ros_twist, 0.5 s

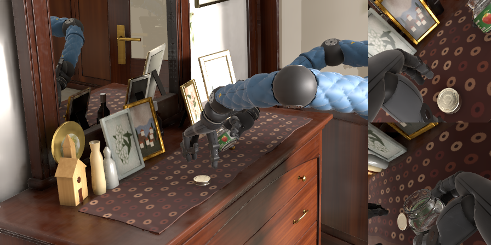R 571 177 75, -30 94 -16, 73 12 -67, 51, tips 17 14 124, 27 81 125, 6 82 125, -14 43 56. L 546 354 77, 0 0 -100, -97 25 0, 73, tips 16 -2 124, 28 -91 125, 6 -92 125, -13 -40 66. Camera -296 1724 688, 52 -80 -30, -84 -53 -5

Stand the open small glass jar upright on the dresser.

right_twist: {linear: {x: -0.018, y: 0.040, z: -0.018}, angular: {x: -0.10, y: -0.68, z: 0.19}}
right_gripper: {position: 0.036}
right_thumb: {thumb_x: 0.000, thumb_y: 0.000, thumb_z: 0.000}
right_index: {index_x: 0.000, index_y: 0.000, index_z: 0.000}
right_middle: {middle_x: 0.000, middle_y: 0.000, middle_z: 0.000}
right_ring: {ring_x: 0.000, ring_y: 0.000, ring_z: 0.000}
left_twist: {linear: {x: -0.053, y: 0.063, z: 0.123}, angular: {x: 0.00, y: 0.00, z: 0.00}}
left_gripper: {position: 0.073}
left_thumb: {thumb_x: 0.000, thumb_y: 0.000, thumb_z: 0.000}
left_index: {index_x: 0.000, index_y: 0.000, index_z: 0.000}
left_middle: {middle_x: 0.000, middle_y: 0.000, middle_z: 0.000}
left_ring: {ring_x: 0.000, ring_y: 0.000, ring_z: 0.000}
